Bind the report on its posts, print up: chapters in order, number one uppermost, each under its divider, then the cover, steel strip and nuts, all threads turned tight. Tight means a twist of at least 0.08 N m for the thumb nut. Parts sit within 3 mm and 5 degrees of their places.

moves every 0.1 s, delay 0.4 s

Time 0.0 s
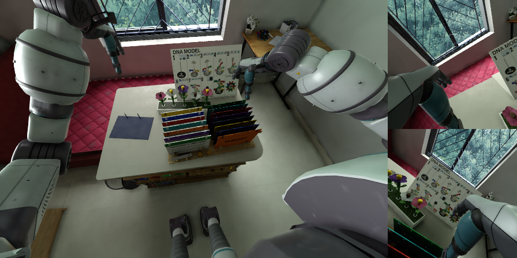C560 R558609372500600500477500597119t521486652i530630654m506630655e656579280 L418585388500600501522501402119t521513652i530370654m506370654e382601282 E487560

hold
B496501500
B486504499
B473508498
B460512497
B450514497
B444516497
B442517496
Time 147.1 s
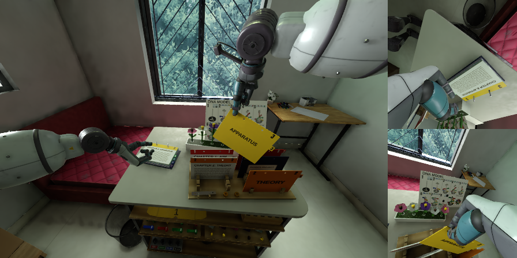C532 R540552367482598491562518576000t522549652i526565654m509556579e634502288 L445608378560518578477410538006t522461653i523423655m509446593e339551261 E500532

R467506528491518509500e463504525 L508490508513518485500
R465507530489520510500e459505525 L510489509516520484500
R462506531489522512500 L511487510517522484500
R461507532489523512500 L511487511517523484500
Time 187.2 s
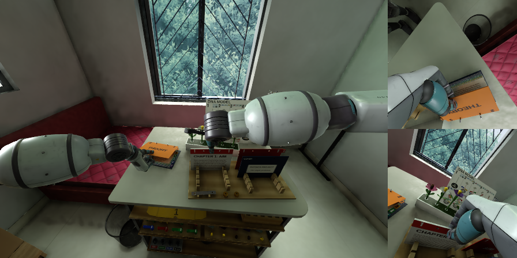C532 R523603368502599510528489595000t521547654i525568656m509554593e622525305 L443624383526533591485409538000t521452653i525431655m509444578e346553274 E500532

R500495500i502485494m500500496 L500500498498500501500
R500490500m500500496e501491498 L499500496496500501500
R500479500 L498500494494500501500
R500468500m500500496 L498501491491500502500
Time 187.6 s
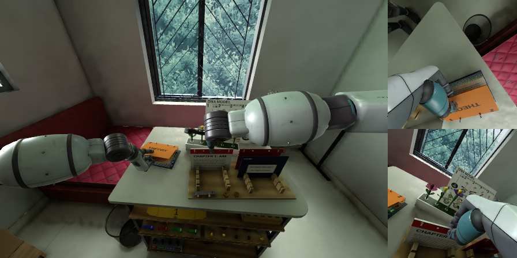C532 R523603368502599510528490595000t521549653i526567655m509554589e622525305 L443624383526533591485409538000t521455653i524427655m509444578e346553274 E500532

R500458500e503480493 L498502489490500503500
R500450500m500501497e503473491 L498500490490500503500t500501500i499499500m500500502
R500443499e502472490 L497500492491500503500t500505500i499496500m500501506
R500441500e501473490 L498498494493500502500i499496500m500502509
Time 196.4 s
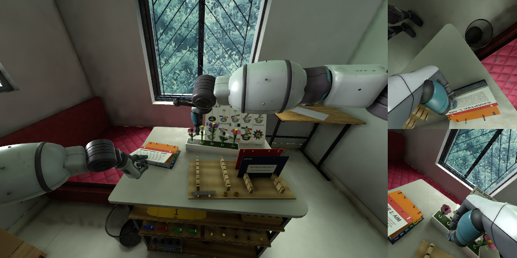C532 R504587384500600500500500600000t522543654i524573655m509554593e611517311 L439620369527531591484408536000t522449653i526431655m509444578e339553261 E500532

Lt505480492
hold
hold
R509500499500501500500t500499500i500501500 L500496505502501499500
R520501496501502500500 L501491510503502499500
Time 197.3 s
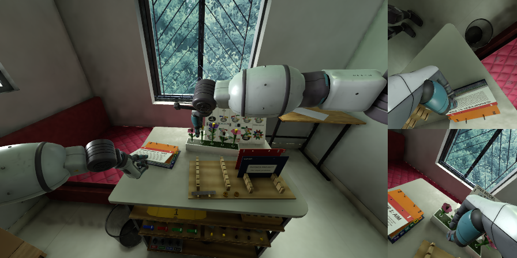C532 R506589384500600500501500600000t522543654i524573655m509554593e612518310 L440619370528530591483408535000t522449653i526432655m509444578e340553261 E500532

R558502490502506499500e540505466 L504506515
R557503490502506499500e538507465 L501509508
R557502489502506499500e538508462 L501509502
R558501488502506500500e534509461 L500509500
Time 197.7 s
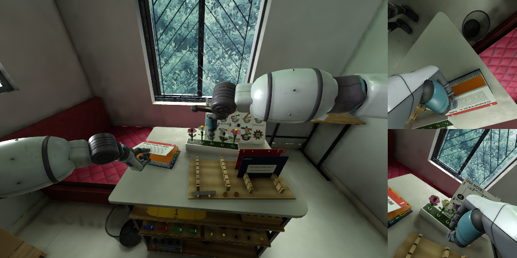C532 R525590380500600503508497600002t522542654i524574655m509554593e626519301 L442615379531525592482407532000t522449653i526432655m509444578e341553265 E500532

R558502488501506500500e533509459 L500510500
R557503490501506499500e531511459 L500509501
R552505491502505499500e525510462 L500507501
R544508492501504499500 L500505500
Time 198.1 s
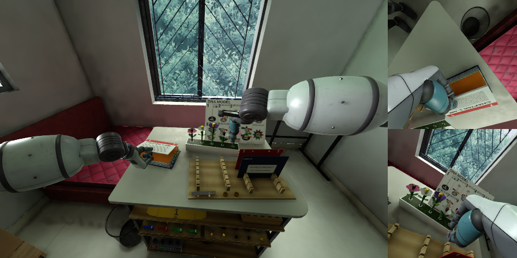C532 R550591376501600507517493598002t522542654i524574655m509554593e644522285 L443618383531525592482407532000t522449653i526432655m509444578e344554269 E500532

R529509494501503499500
R515510498
R506509500500501500500
R502505500
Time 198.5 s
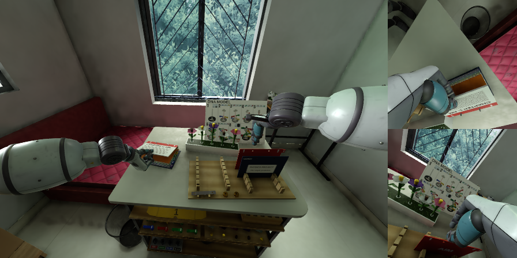C532 R574592371502600509525490596002t522542654i524574655m509554593e657527267 L443621383531525592482407532000t522449653i526432655m509444578e344555269 E500532

L500501501
hold
hold
hold
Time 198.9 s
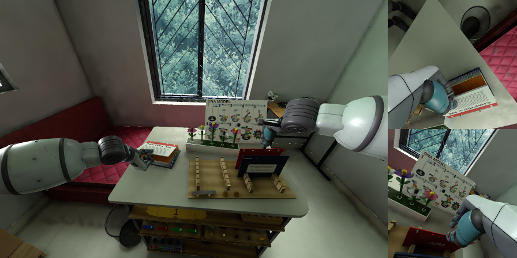C532 R583595370502599510528489596002t522542654i524574655m509554593e660530260 L443621383531525592482407532000t522449653i526432655m509444578e344555269 E500532

hold
R499503500 L501501501
R499507499 L501502501
R499511498 L500502501
R499513498 L500502501
R499512499500501500500
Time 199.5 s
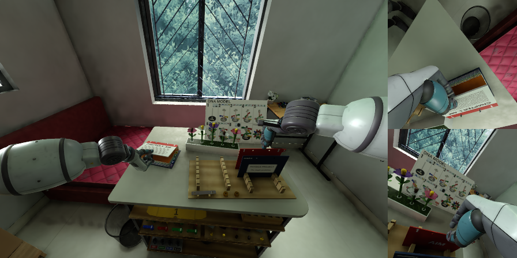C532 R583595369502599510528489595002t522542654i524574655m509554593e660530260 L443621383531525592482407532000t522449653i526432655m509444578e344555269 E500532

R499509499
R500505500
Rt500503500i500499500 Lt504485495i502516494
Rt500506500i500496500 Lt501495498i500506498
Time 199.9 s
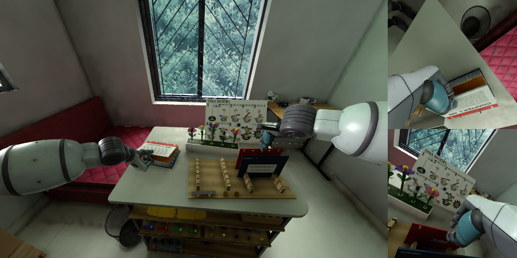C532 R583599369502599510528489595002t522542654i524574655m509554593e660531261 L443622383531525592482407532000t522449653i526432655m509444578e344556269 E500532

Rt500506500i500496500 Lt500501500i500499500
Rt500506499i501495500
Rt500505499i501495500 Li500499500
Rt500503500i501495500 Lt500501500
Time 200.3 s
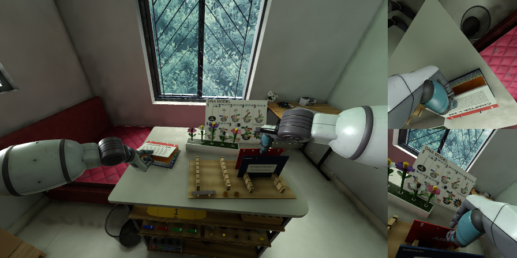C532 R583602368503599510529490595001t522543654i524574655m509554593e660532261 L443622383531525592482407532000t522449653i526431655m509444578e344556269 E500532

Rt500503499i500497499 Lt501503500i500498500
Rt501509497i501492496m500500497 Lt501504500i500497500
R500501500t501514494i502487494m500499496
Rt502514495i503486495m500500496 Lt500501500i500498499
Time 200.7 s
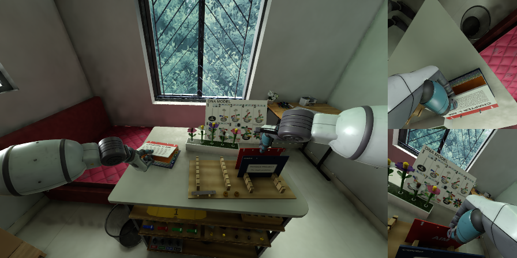C532 R583602368502599510529490595000t522549653i525569655m509554593e660532261 L443622383531525592482407532000t522451653i526429655m509444578e344556269 E500532

R500499500m500500496 Li500500499
R500495500i502486495m500500496e499496501 L500500498499500500500
R500490500m500500496e500493499 L499500496496500501500e500494500
R500480500m500500496e500491498 L498500494493500502500i500501500e501495503
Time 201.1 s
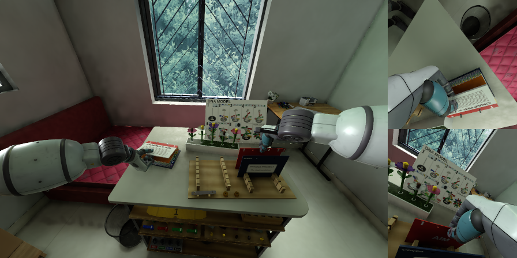C532 R583602368502599510529490595000t521551653i525568654m509554590e660532261 L443622383531525592482407532000t523455653i525426655m509444578e344556269 E500532

R500471499e501492497 L498503491491500502500e501495504
R499456500m500500496e500486496 L498499491490500502500i500502500
R500449500 L498500490490500503500t499504500i499499500m500501504
R500445500 L498500491491500503500t499506500i498496500m500502508
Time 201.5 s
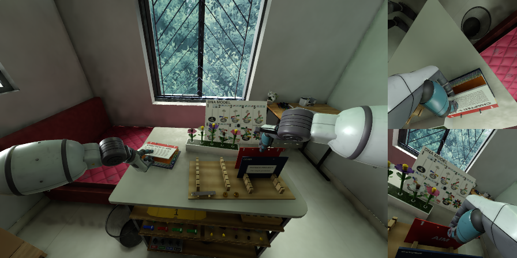C532 R582601369502599510529489595000t521551653i525567655m509554585e660532261 L443624383531527591483407534000t523455653i525425654m509444578e344556270 E500532

R499443500m500502498e497481499 L498498494493500502500i498495500m500502509
R495446501499501501500e494477503 L499491497i499498500m500501507
R490452503497504502500 L499483499i500501500m500500506
R478466506494510505500 L500474501501502498500t500501500m500500503
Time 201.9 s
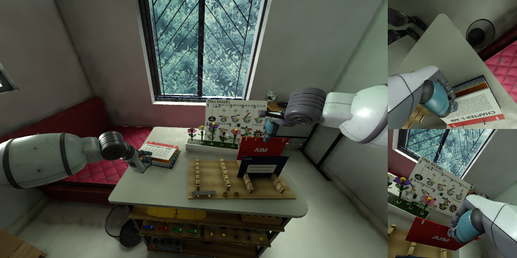C532 R583584369502599510529489595000t521551653i525567655m509554580e660526259 L442624378529541586486413547000t522455653i525425655m509444579e345553271 E500532

R465481509492515507500 L501469502503505495500m500500503
R454493511490519509500e464478546 L503474504506511491500
R449500512488522511500e459479547 L504481505510515487500m500499502e488500477
R451502512489521510500e460484543 L505486505513517484500e489505477
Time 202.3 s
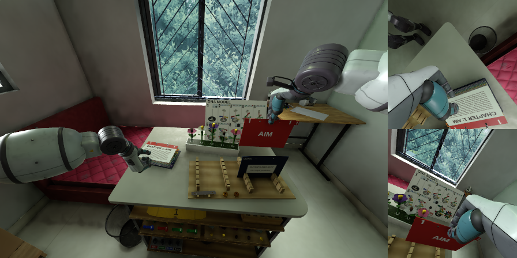C532 R581561369501600509531491595000t521551653i525567655m509556578e658518261 L441621376529547584488415552006t522460653i524422655m509446590e345551272 E500532

R455502510490520509500e462489538 L505488506513518483500
R458502509490519509500e465493533 L505491506513518484500
R460502509491518509500e467496529 L506492507513517484500
R461502509491517509500e468497526 L506492507513516484500
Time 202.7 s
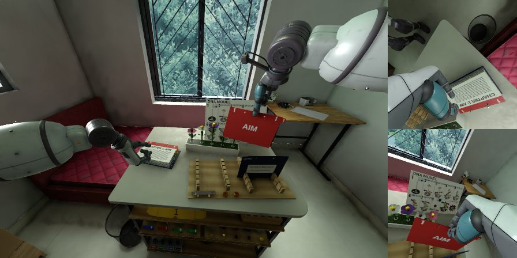C532 R562556373487599495556511582000t521551653i525567655m509556578e644509279 L444609377546535582484413547006t522461653i524423655m509446593e341549265 E500532

R459503509490517510500e468500525 L506492507513517485500
R458502509490518510500 L507491508514518485500
R456503509490520510500 L509491509515519484500
R452503510489522511500e465507524 L510490510516521482500
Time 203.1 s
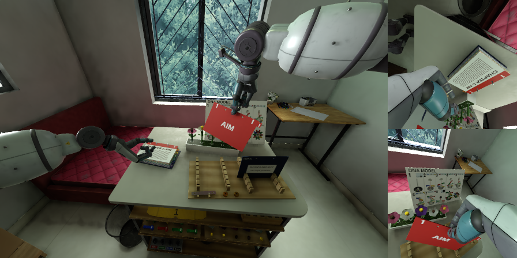C532 R542556376471595487574531560000t521551653i525567655m509556578e628505294 L447603379571507570474410536007t522461653i524423655m509445593e339555260 E500532

R449503510489522512500e464507523 L511490510516522482500
R449504510488522512500e466509520 L511490511516522482500
R454504509489520511500e470510517 L511490509514519484500
R462503507491517510500e478509512 L510493507511514488500
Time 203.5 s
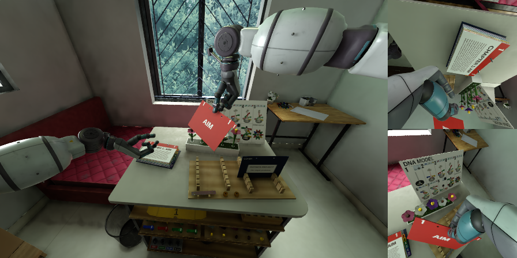C532 R523557380453587484581550531000t521551653i525567655m509556578e614506306 L451597382585478547462412527007t522461653i524423655m509445593e342568262 E500532

R475501504495512507500e485507509 L506495504507509493500
R487500501497506504500 L503498501504504497500
R495498500499502502500 L501498500
R499500500500501501500 L501500499500500499500
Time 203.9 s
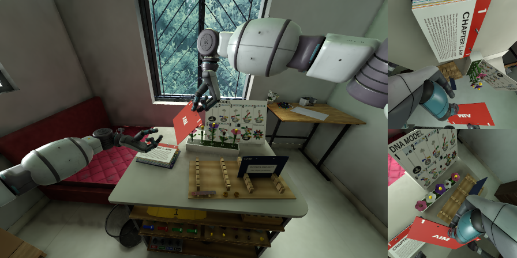C532 R500558384435575489576565495000t521551653i525567655m509556578e599510314 L456591384585449512448418523007t522461653i524423655m509445593e355582275 E500532

hold
hold
R501500500t503514495 L500501501
hold
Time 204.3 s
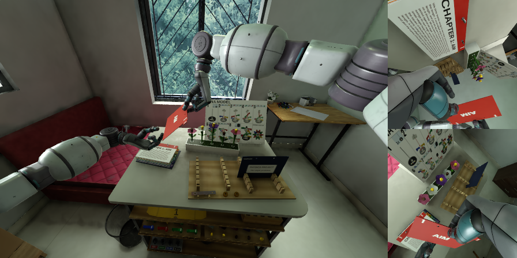C532 R492558386429570493570570482000t521551653i525567655m509556578e594512317 L457589385583444501445419521007t522461653i524423655m509445593e361586281 E500532

hold
L501499500
L504498501
L507496501
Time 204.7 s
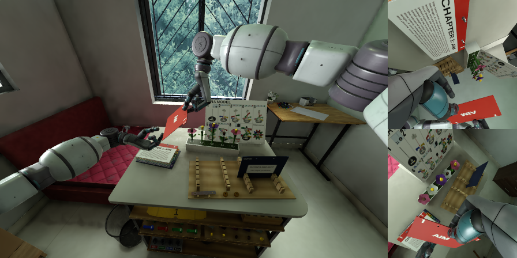C532 R492558386428569493569570482000t521551653i525567655m509556578e594512317 L457589385582443501444420521007t522461653i524423655m509445593e361586280 E500532

L511493502500501499500
L514490503
L515489502
L514489501501501500500
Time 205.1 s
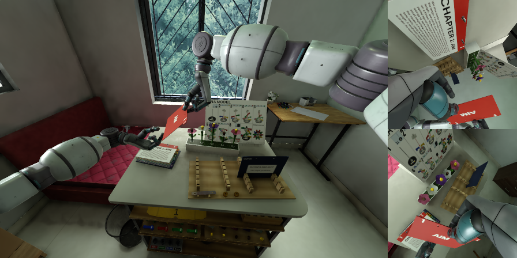C532 R492558386428569493569570482000t522551653i525567655m509556578e595512317 L458589385582443501444420521007t522461653i524423655m509445593e361586281 E500532

L510491500
L507494500500500500500t500499500
L503497500t500496500i500504500
hold
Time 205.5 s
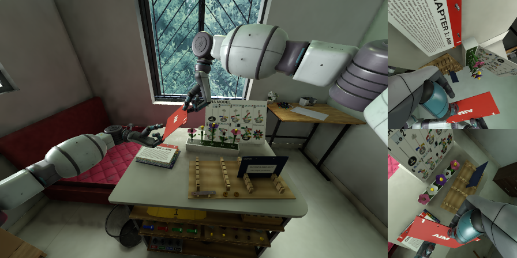C532 R492558386428569493569570482000t522551653i525567655m509556578e594512317 L463585386582442500444420522007t522461653i524423655m509445593e363586283 E500532

Lt499496500i500504500
Lt499497500i500504500
Lt500497500i501504500
Lt500497500i500504500
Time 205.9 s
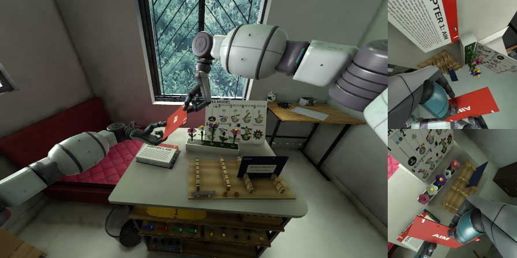C532 R492558386428569493569570482000t522551653i525567655m509556578e594512317 L467582386582442499444420522005t522460653i524424655m509445593e364586285 E500532

Lt500496500i500504500
Li500504500
Lt500496500i500504500
Li501503499
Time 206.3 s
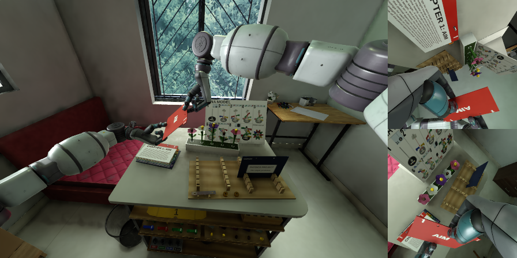C532 R492558386428569493569570482000t522551653i525567655m509556578e595512317 L467582386582442499444420522000t521455653i524429655m509445593e364585284 E500532

Lt501489496i502511495m500500497
L500500500t502482493i503519492m500501496
Lt503480491i504521491m500501496
Rt503510496i502490496 Lt503480492m500500496
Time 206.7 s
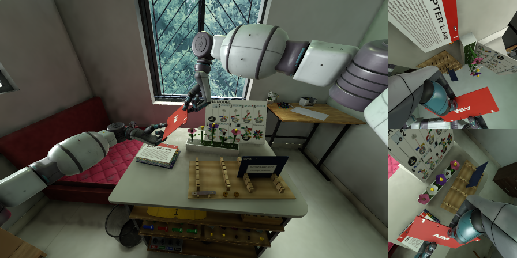C532 R492558386428569493569570482000t522551653i525567655m509556578e595512317 L467582386582442499444420522000t521452653i525433655m509445593e364586284 E500532

Rt501503499i501497499 Lm500500496
Rt501500500i500501500 Li498520491m500500496
Rt501500500 Lm500500496
Rt501500500i500501500
